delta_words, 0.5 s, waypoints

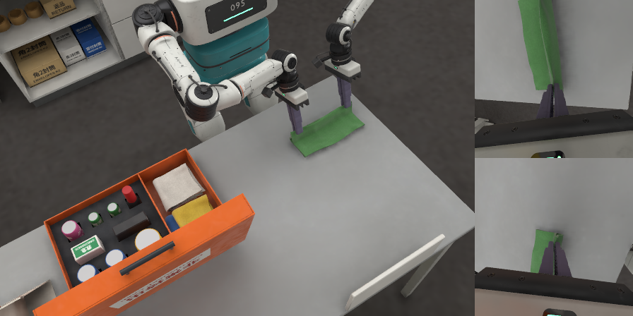R 107 1195 897, 17 95 -28, -48 33 81, 4. L 279 1195 999, 17 95 -28, -49 32 81, 4. Base. Camera 1253, -7 83 55, 100 8 0

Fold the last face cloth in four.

R left 18 down 27 away 30 tipnear 4 tipright 2 close 1 L left 18 down 28 away 30 tipnear 4 tipright 3 close 1
